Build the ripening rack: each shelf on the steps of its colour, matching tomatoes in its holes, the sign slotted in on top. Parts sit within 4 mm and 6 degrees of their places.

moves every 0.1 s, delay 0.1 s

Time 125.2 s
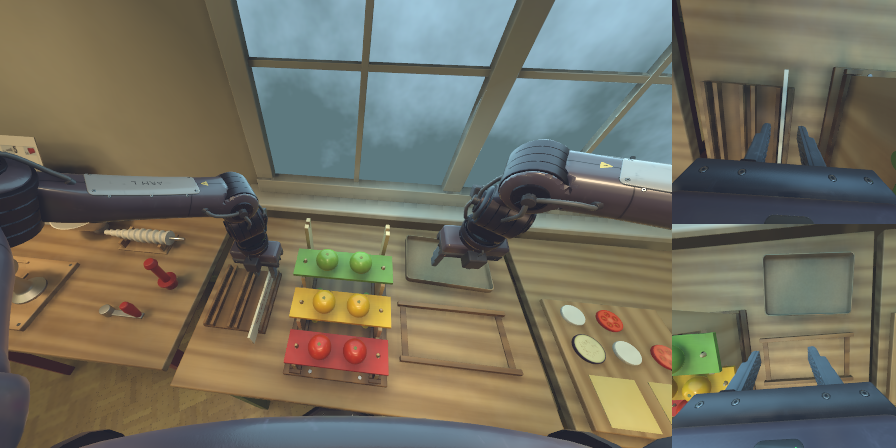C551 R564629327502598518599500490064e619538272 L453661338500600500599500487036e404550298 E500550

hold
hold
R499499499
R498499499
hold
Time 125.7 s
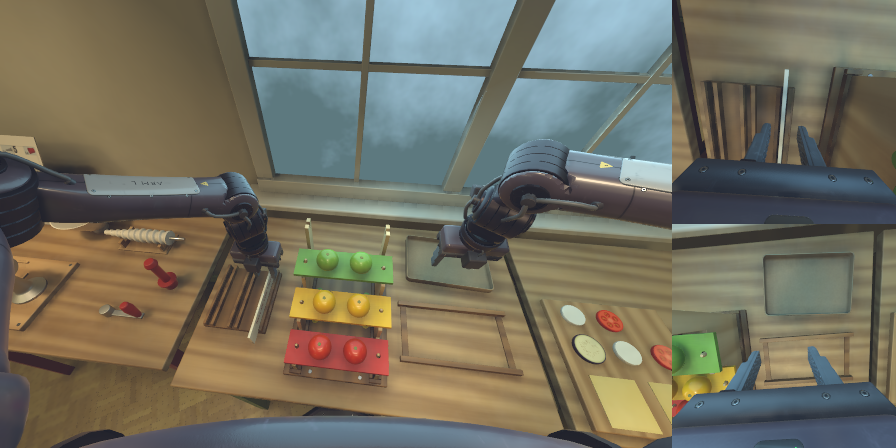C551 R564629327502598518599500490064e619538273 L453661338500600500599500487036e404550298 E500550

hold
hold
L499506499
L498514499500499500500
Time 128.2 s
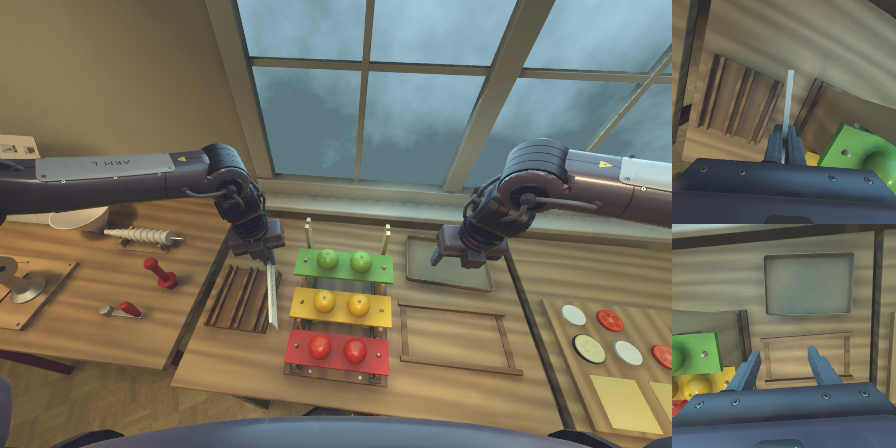C551 R564629327502598518599500490064e619538273 L460641337508600503597491524005e399545294 E500550

L519462499501476496500
L520465500502477495500
L521467502503477496500e507489503
L522470504502477496500e512481505
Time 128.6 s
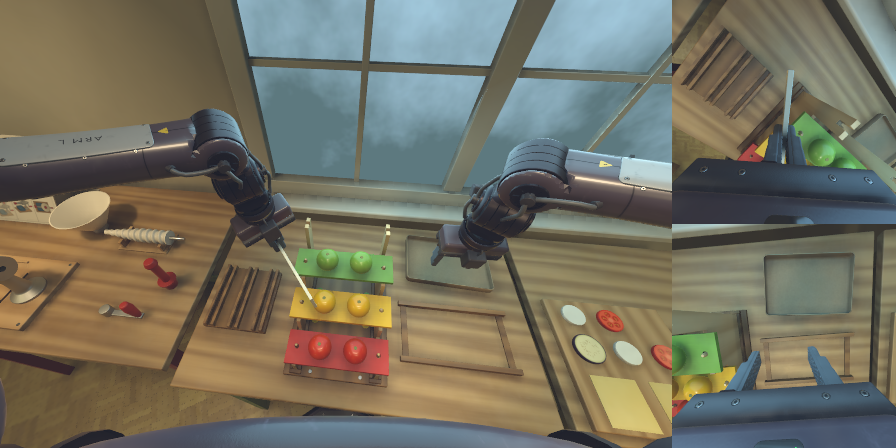C551 R564629327502598518599500490064e619538273 L469624337513599509581484556005e398541293 E500550

L523473505502477496500e517481507
L524477507503477497500e521484509
L525480508503477498500e525482510
L526485510503477498500e530485512
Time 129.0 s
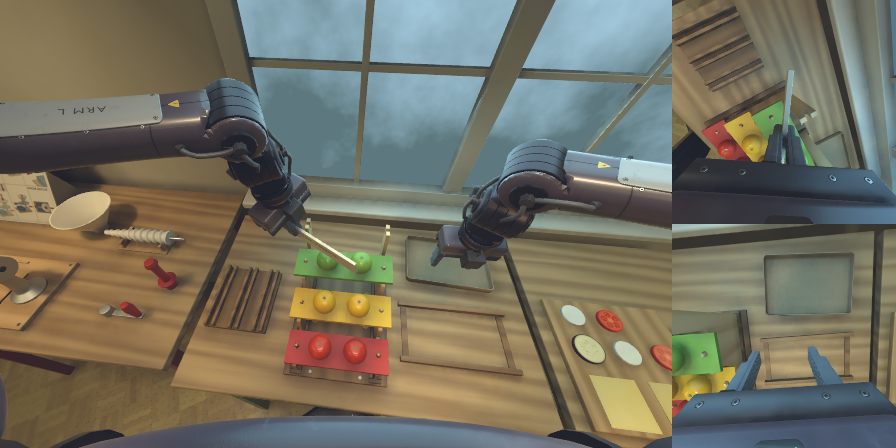C551 R564629327502598518599500490064e619538273 L479614340513598518555478580005e404533295 E500550

L526491511503476499500e534487512
L526496512502477499500e539488512
L525499511501479499500e539489510
L519501508501484499500e532493507
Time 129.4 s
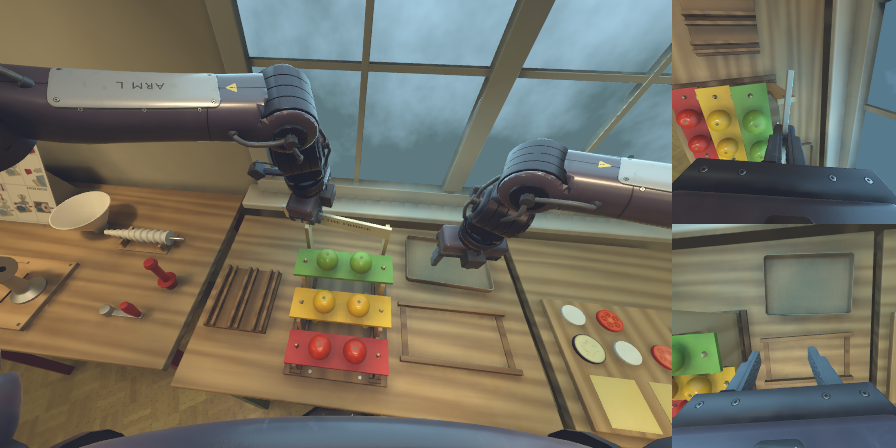C551 R564629327502598518599500490064e618538273 L493610346505597525520475595005e423525301 E500550

L511501505501490500500e522496504
L504500501501495499500e511499502
hold
hold
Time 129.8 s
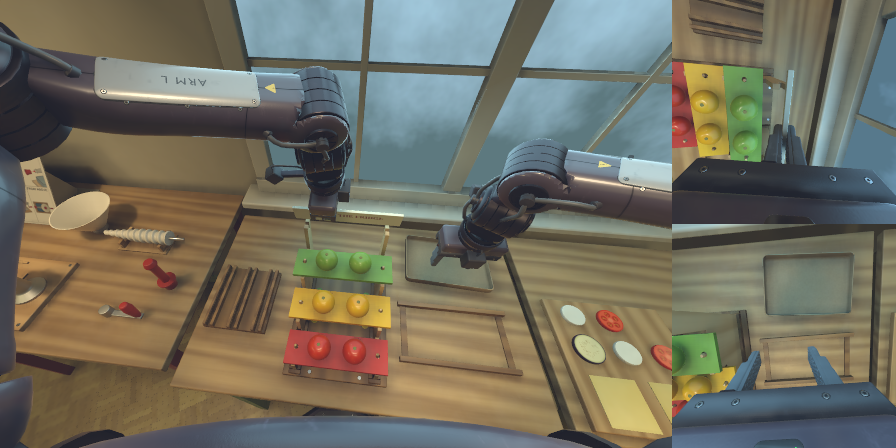C551 R564629327502598518599500490064e618538273 L496611348503596526510474596005e428523302 E500550

L498499499500500500500
hold
L500502499
L499504499
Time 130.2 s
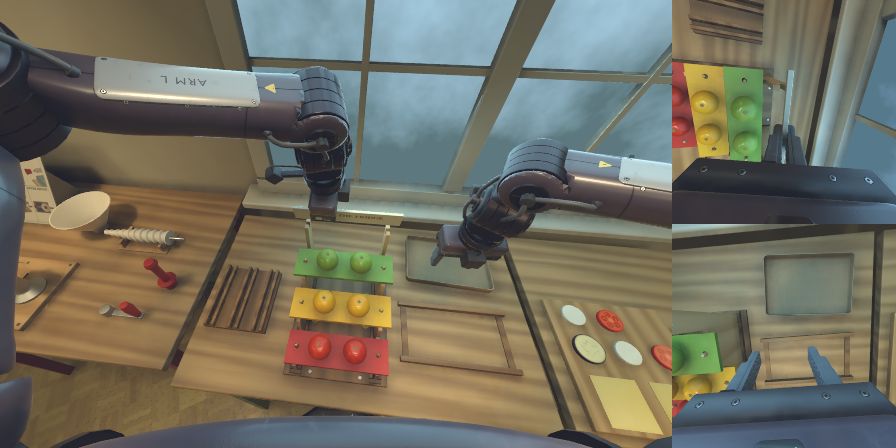C551 R564629327502598518599500490064e619538273 L496611348503596526510474596005e428524302 E500550

L498505499
L498505499
L499504499
L499504499
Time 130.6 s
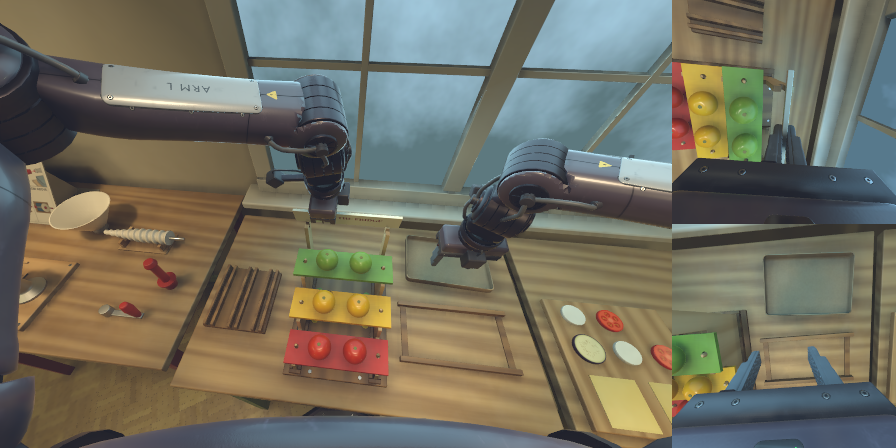C551 R564629327502598518599500490064e619538273 L496613348503596526510474596005e428525302 E500550

L499504498
L499503497
L499501497
L499501497499500500500
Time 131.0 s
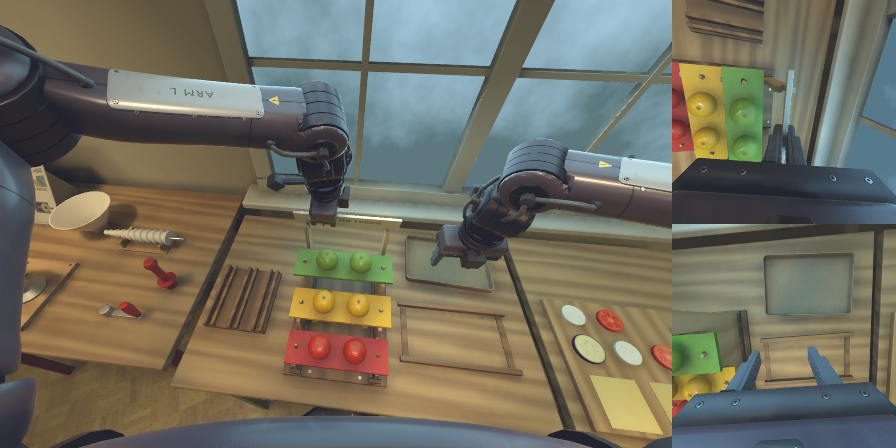C551 R564629327502598518599500490064e618538273 L496615348503596527510473596005e428526303 E500550

L499502497497500500500
L499502498495500500500
L499502500492500500500
L499501501490500501500
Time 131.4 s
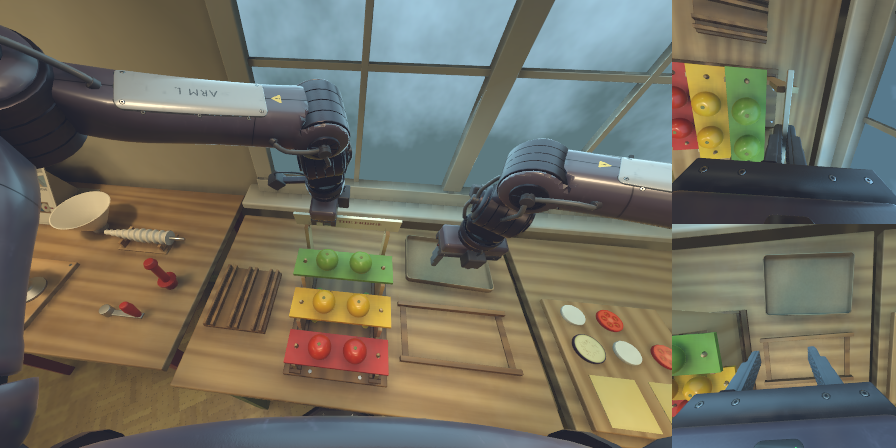C551 R564629327502598518599500490064e619538273 L496616348502598521511479597005e429526303 E500550

L499501501489500501500
L499501500489500501500e520500503
L499500500491500501500
L499500500494500501500e515499501
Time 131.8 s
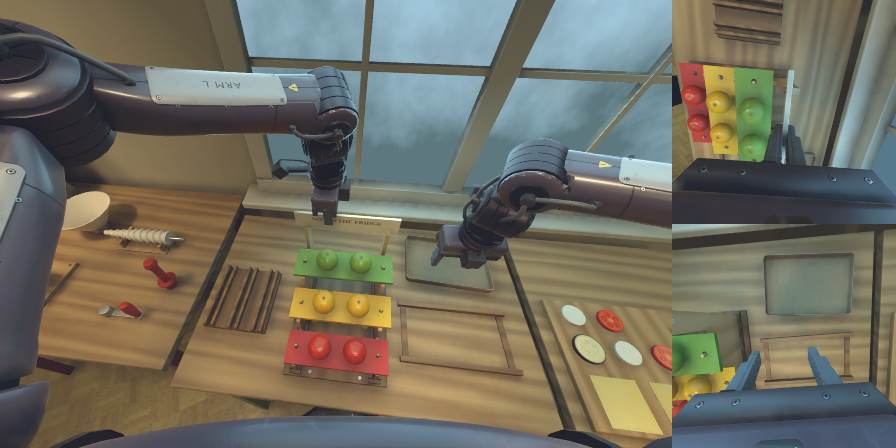C551 R564629327502598518599500490064e618538273 L496617348501600504511496599005e435527304 E500550

L499503500
L499504499
L498505499
L498504499
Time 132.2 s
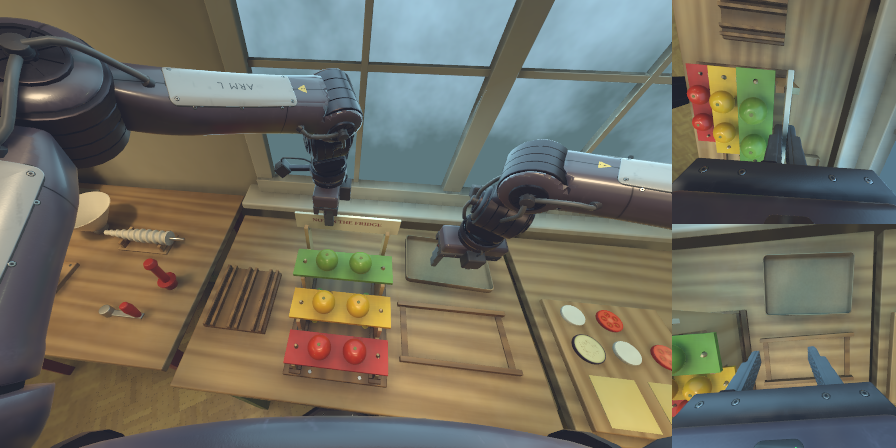C551 R564629327502598518599500490064e618538273 L496618349500600500511500599005e439527305 E500550

L499504499
L499504499
L499503499
hold
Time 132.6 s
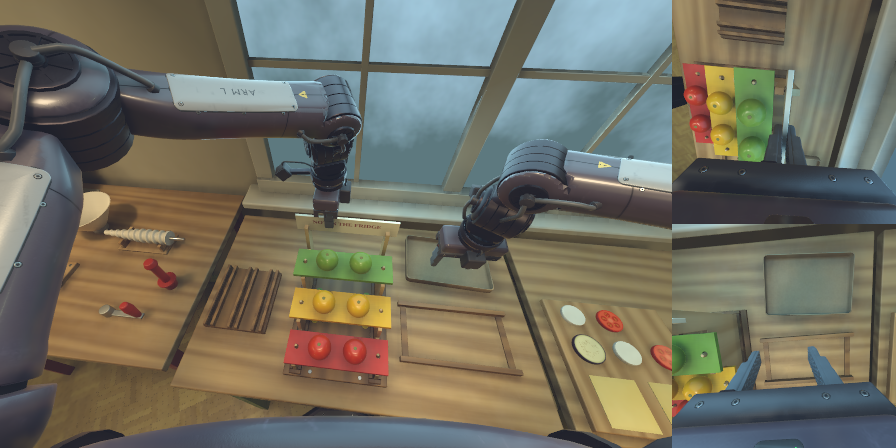C551 R564629327502598518599500490064e618538273 L496620349500600500511500599005e439529305 E500550

hold
L498501499500500500531
hold
L499500499
hold
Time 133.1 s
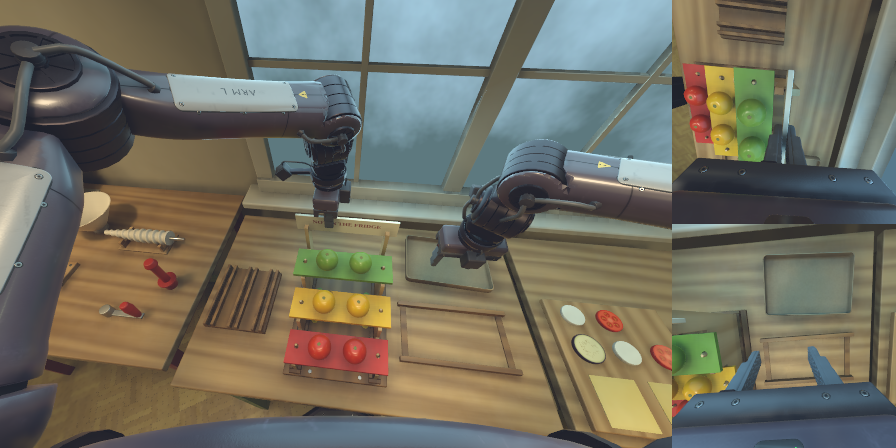C551 R564629327502598518599500490064e618538273 L496620349500600500511500599010e439529305 E500550

hold
hold
hold
hold
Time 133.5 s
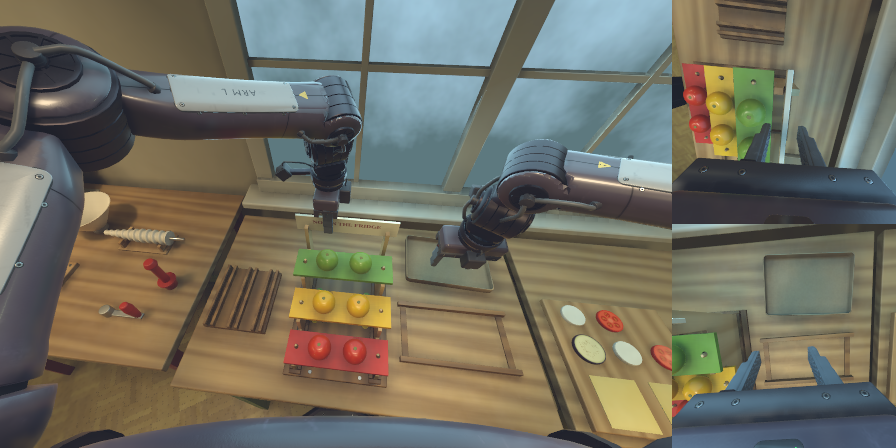C551 R564629327502598518599500490064e618538273 L496621349500600500511500599036e439529305 E500550

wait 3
L498499498
hold
L498499499
hold
hold
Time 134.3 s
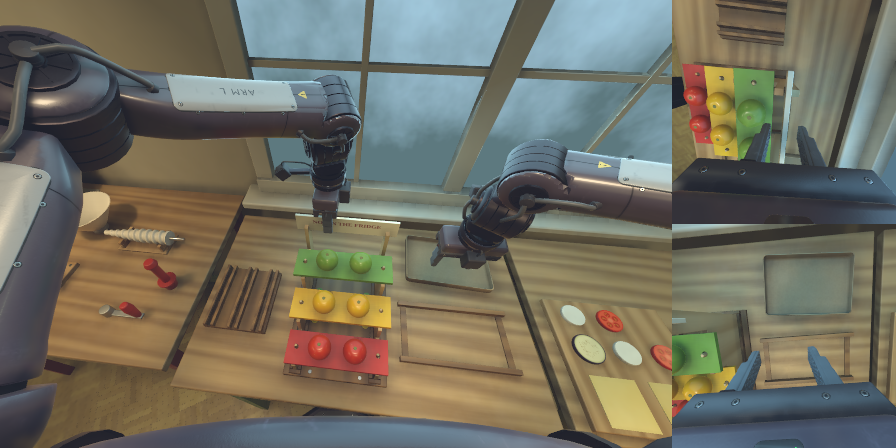C551 R564629327502598518599500490064e618538273 L496620349500600500511500599036e439529305 E500550

L499500498
L499496498
L499489498e503494498
L495478499e501487495
L490467499e498478491
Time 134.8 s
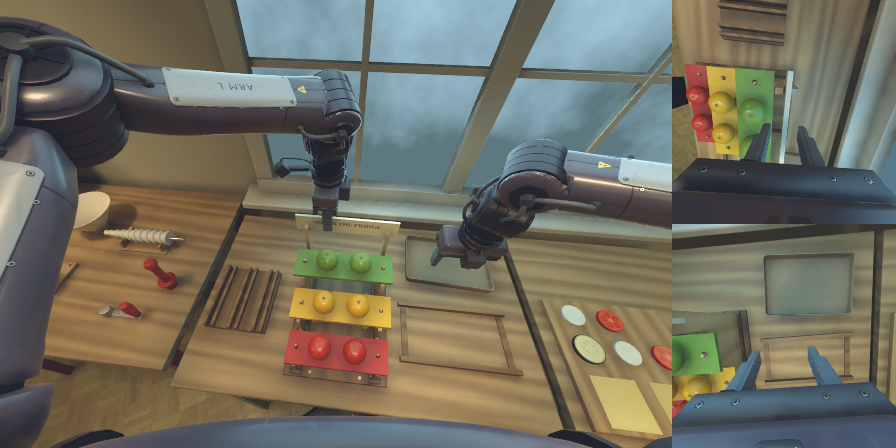C551 R564629327502598518599500490064e618538273 L496617349500600500511500599036e439527305 E500550

L478470498500500500524e490477489
L461484498e475486490
L449496499e466495491
L446499500e465498490
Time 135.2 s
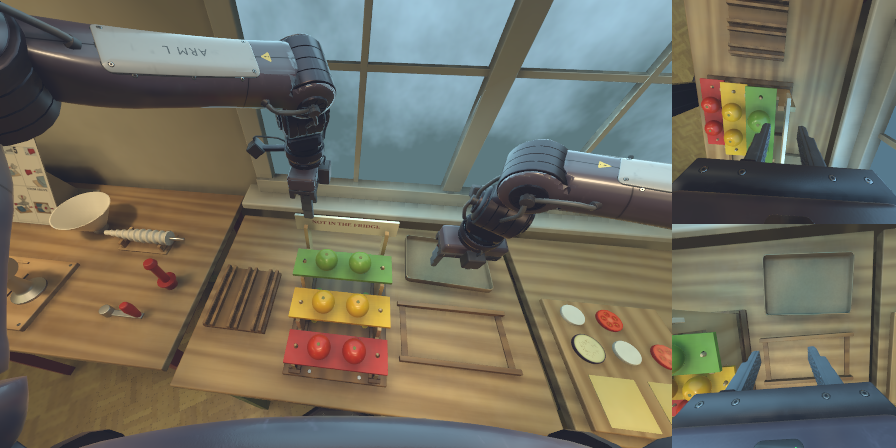C550 R564629327502598518599500490064e618538273 L483607349500600501511499599036e431518300 E500550

L449499500e469499489
L452499499e472499489
L460498499500500500500e478500490
L473499498e487501494
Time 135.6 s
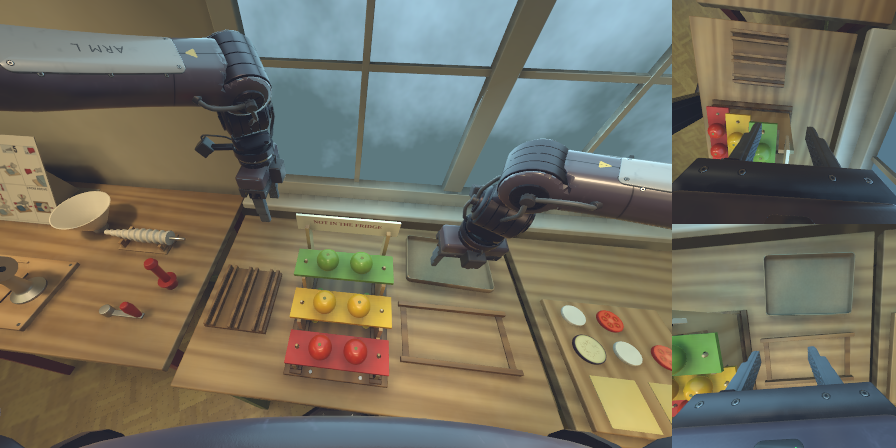C551 R564629327502598518599500490064e619538273 L462607349500600500511500599060e416517294 E500550

L485499498
L494499499
hold
hold
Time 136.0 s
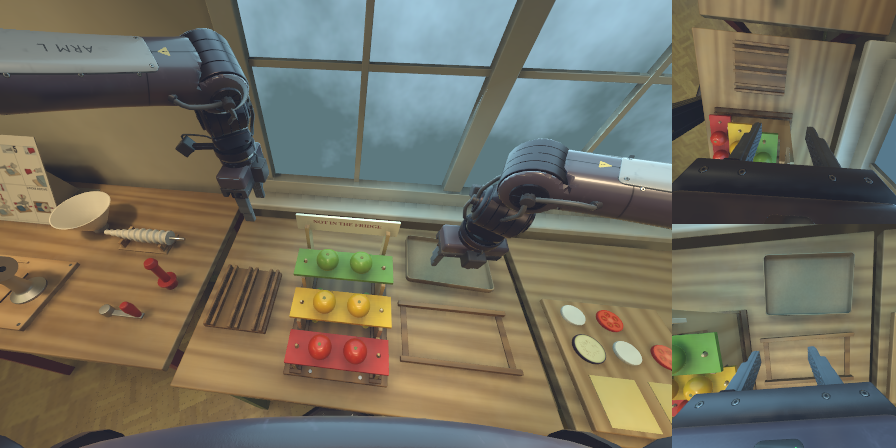C551 R564629327502598518599500490064e619538273 L456607350500600500511500599060e411517292 E500550

hold
hold
hold
hold
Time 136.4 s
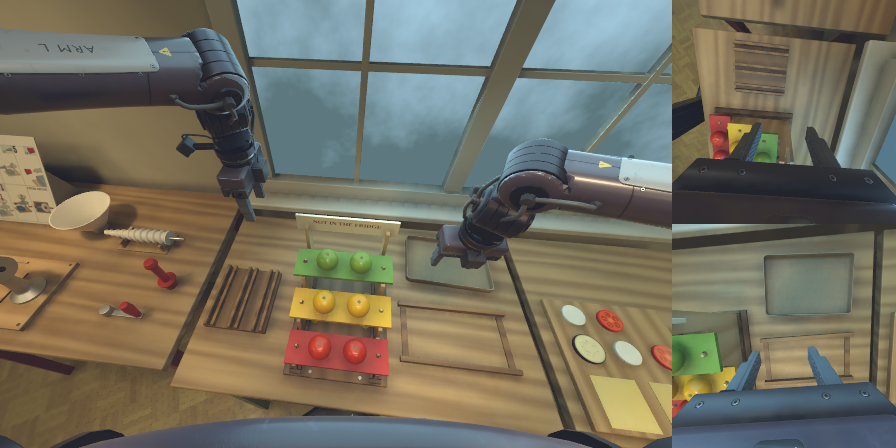C551 R564629327502598518599500490064e619538273 L456607350500600500511500599060e411517292 E500550

hold
hold
hold
hold
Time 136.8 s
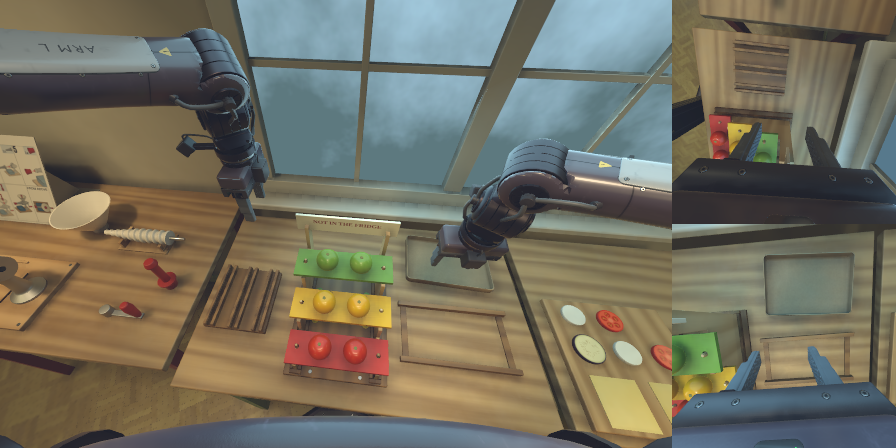C551 R564629327502598518599500490064e619538273 L456607350500600500511500599060e411517292 E500550

done
